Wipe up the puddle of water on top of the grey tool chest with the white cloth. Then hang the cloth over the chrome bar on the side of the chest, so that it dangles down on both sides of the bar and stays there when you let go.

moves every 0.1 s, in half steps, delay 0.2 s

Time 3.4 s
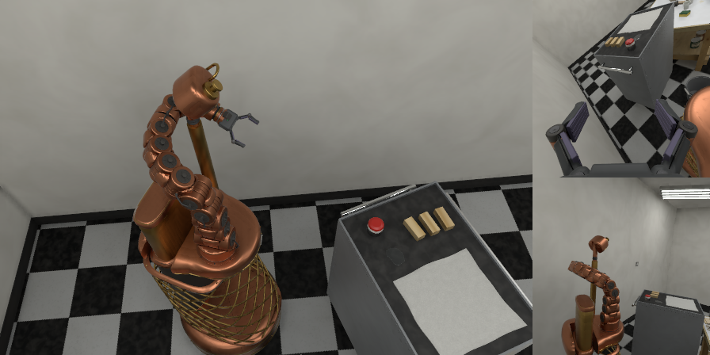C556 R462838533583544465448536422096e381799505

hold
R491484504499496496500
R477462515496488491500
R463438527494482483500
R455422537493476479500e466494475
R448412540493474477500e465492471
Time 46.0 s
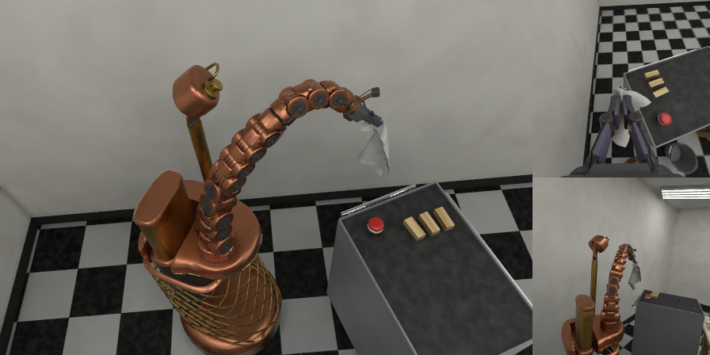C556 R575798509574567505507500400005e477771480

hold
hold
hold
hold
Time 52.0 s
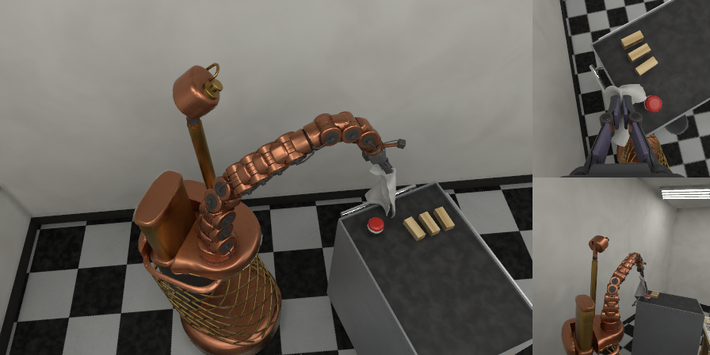C556 R588837484551586495490500401005e499787471

R511552483500504498500
R510558488
R507560496
R502564502
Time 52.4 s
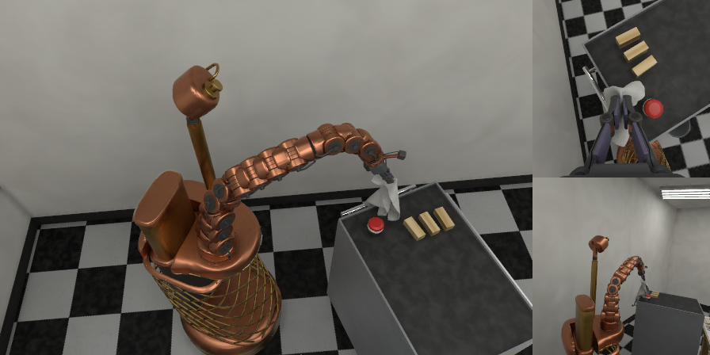C556 R590847481551585493488499401005e500789468

R500566508502498502500
R499566515503498503500
R496568519501496504500
R496570528500494502500
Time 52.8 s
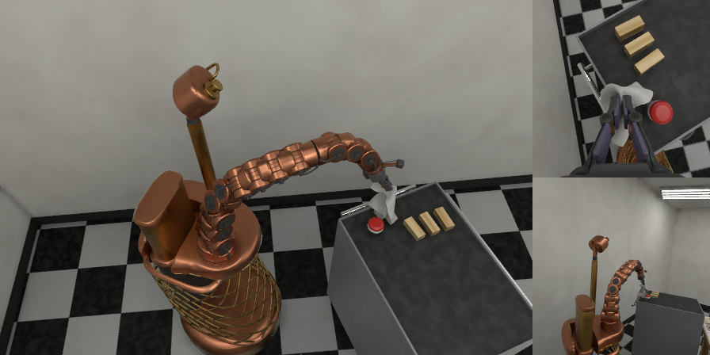C556 R591862482551586494488500401005e503795467

R494568530
R495568534502494500500
R494568536500492500500
R495560532502494500500
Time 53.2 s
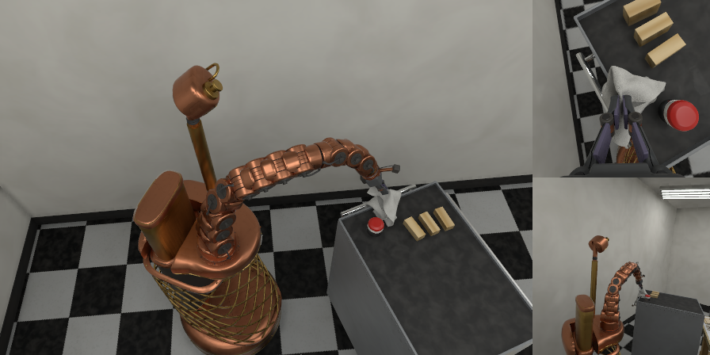C556 R590878488550587495492499400005e507800471

R494552528502496500500
R496532517
hold
R500498500500498500500
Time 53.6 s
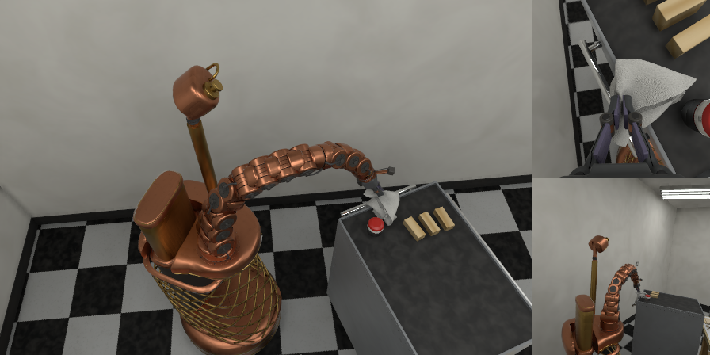C556 R589888494550586497495500400005e509805475

hold
hold
R500500498
R498508511500498500500
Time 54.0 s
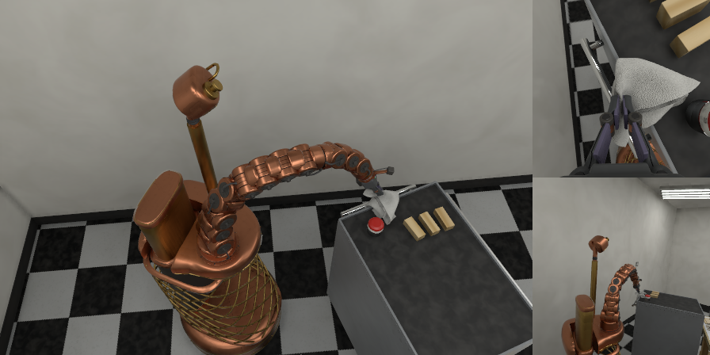C556 R589888494550586498496500400005e509805475

R495524534500494502500
R492538557500490502500
R490544566500490500500
R488546566500488500500
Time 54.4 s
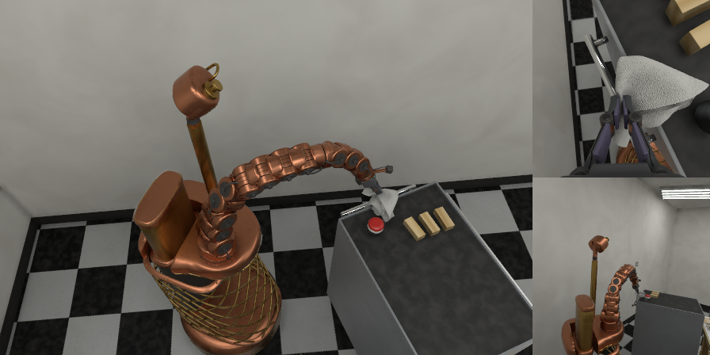C556 R588893501550587499499500400005e510808479

R489550562502488502500
R491558553502490502500
R493566543502492500500
R494572530500494500500
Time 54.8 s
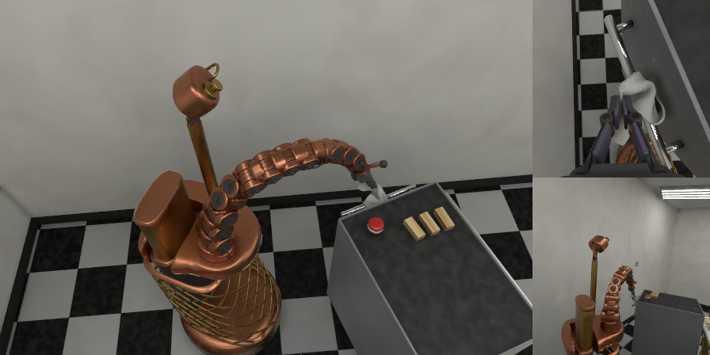C556 R586904514548587503506500400005e512814488

R496574517
R496576511
R495580505502498502500
R497580503
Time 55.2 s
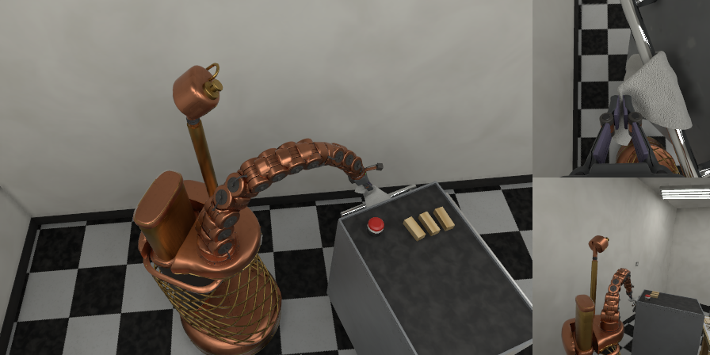C556 R585919518548588503509499400005e515824495

R497578503
R497574503500498500500
R496562501
R496540501
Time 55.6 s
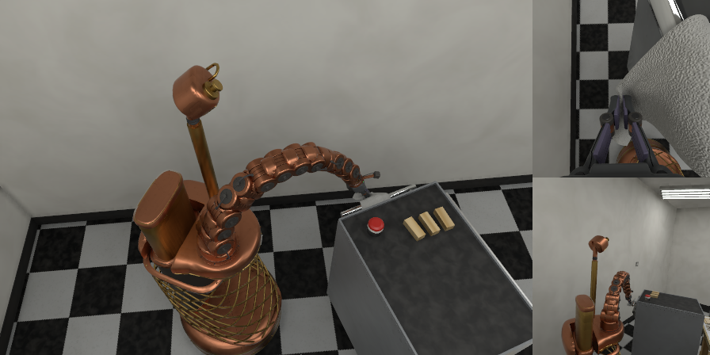C556 R584936519547588504509500400005e519835499

R498518498500498502500
R500504500
hold
hold
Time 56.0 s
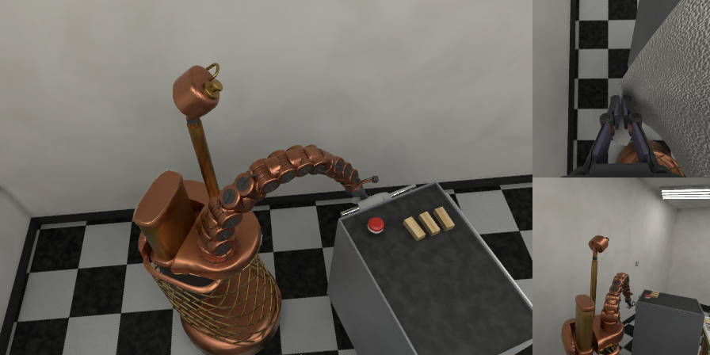C556 R584941520547588505510500401005e520839500

hold
hold
hold
hold
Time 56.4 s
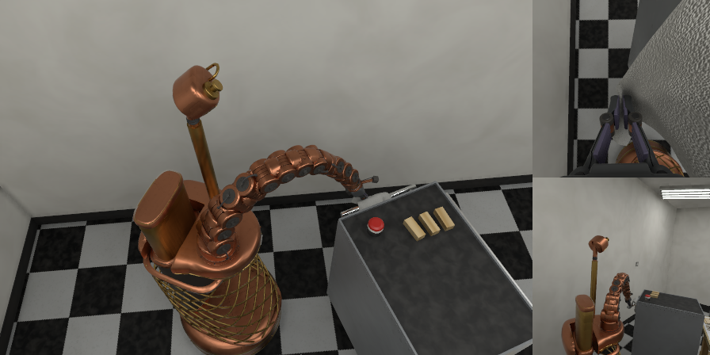C556 R584941520547588505510500401005e520839500

hold
hold
hold
hold
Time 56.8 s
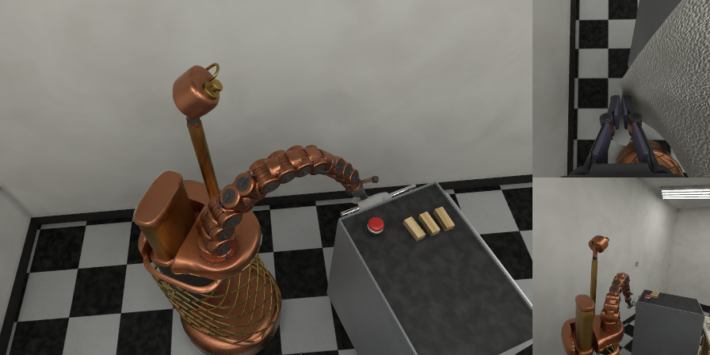C556 R584941520547588505510500401005e520839500

hold
hold
hold
hold
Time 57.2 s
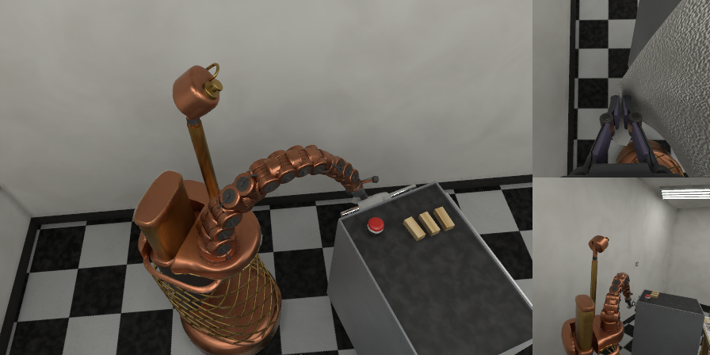C556 R584941520547588505510500401005e520839500

hold
hold
hold
hold
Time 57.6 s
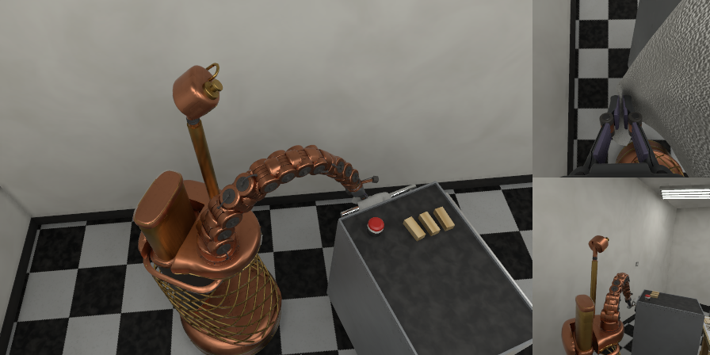C556 R584941520547588505510500401005e520839500

R500500500500500500539
hold
hold
hold
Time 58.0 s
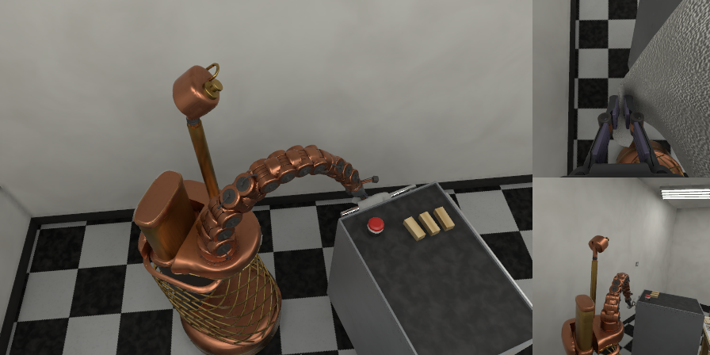C556 R584941520547588504510500401014e520839500

hold
hold
hold
hold
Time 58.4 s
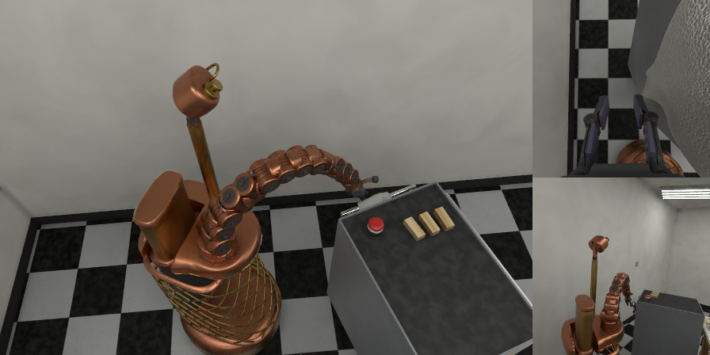C556 R584941520547588505510500401044e520839500

R495496503500498500500
R483486514500496500503
R469474525500494500506
R464466533500492502500
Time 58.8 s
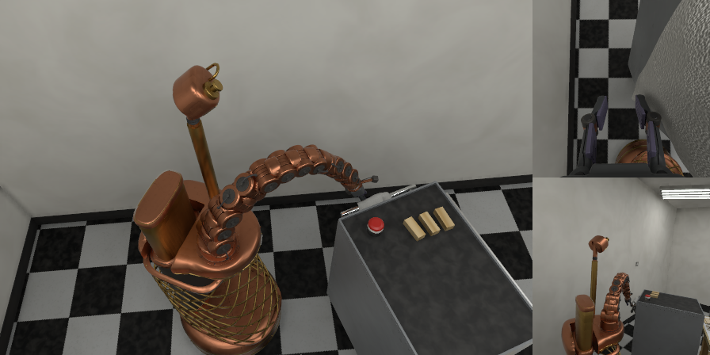C556 R582940521547588505511500401044e519838500

R464460533500492502505
R464458531500492500500
R463452527500494498505
R466438520501494496500
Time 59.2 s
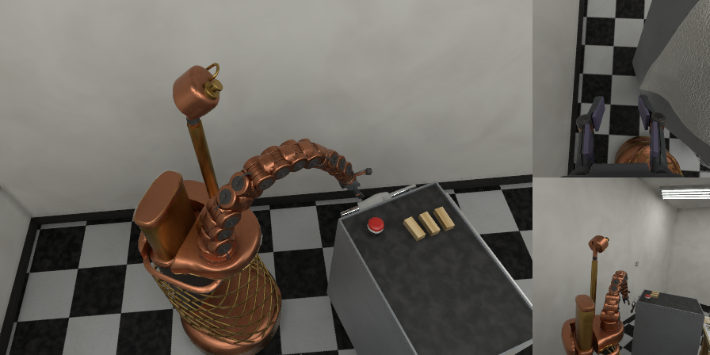C556 R576933526546588507516500401053e514832502

R469420517503494493506
R471410515502496491500
R472406512504496489505
R473410508504496489500
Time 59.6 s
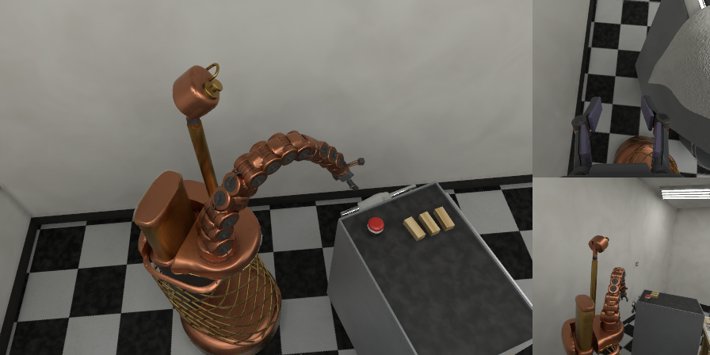C556 R568920530550586510520500402062e505822504

R477418509502496491500
R481436508501498494500
R487456505501498496500
R494478501
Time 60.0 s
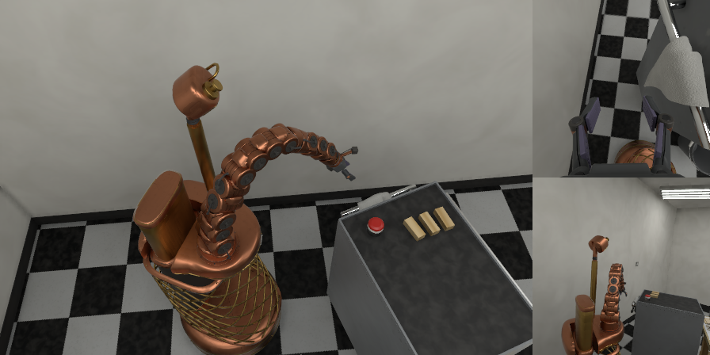C556 R563901532557581513523500403066e491807502

hold
hold
hold
hold
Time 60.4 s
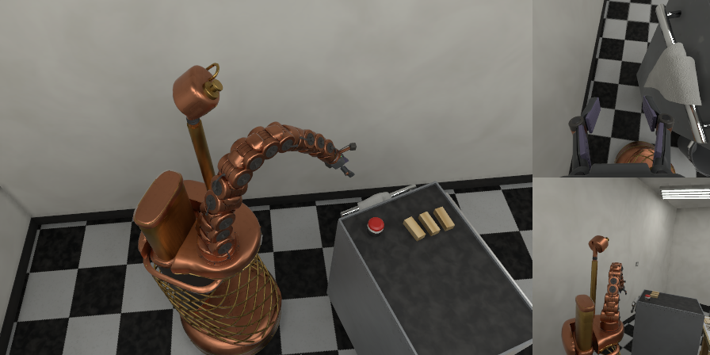C556 R562898532557581514523500403066e489805501

hold
hold
hold
hold
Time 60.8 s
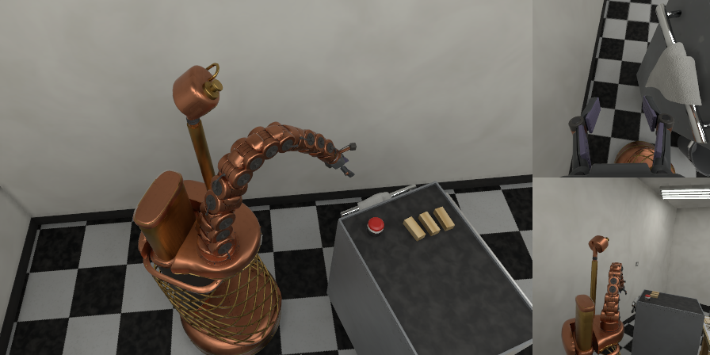C556 R562898532557581514523500403066e489805501

hold
hold
hold
hold
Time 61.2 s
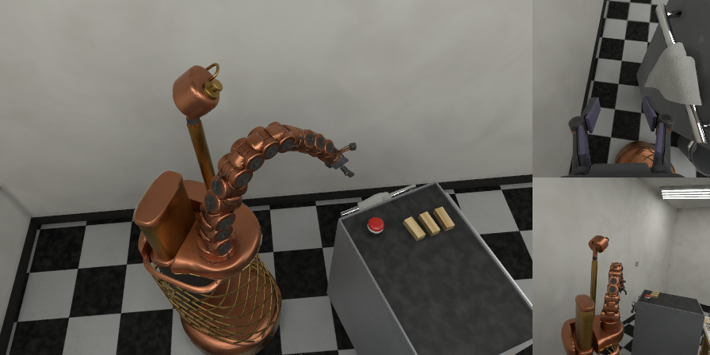C556 R562898532557581514523500403066e489805501

hold
hold
hold
hold
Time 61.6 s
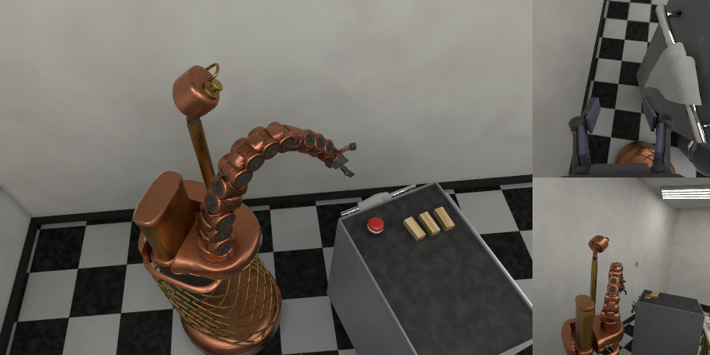C556 R562898532557581514523500403066e489805501

hold
hold
hold
hold
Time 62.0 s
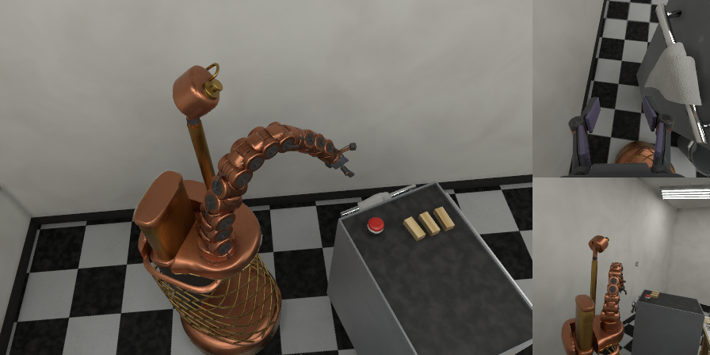C556 R562898532557581514523500403066e489805501

hold
hold
hold
hold
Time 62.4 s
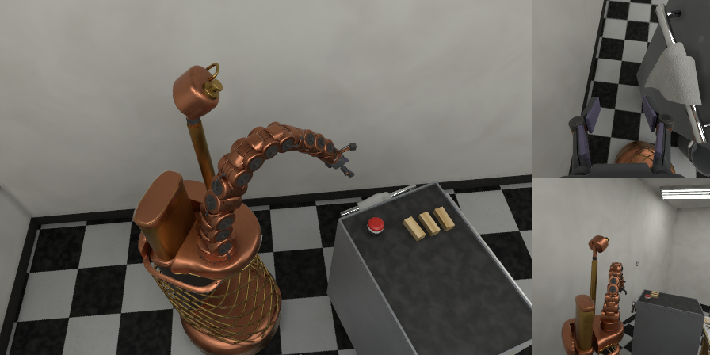C556 R562898532557581514523500403066e489805501

done
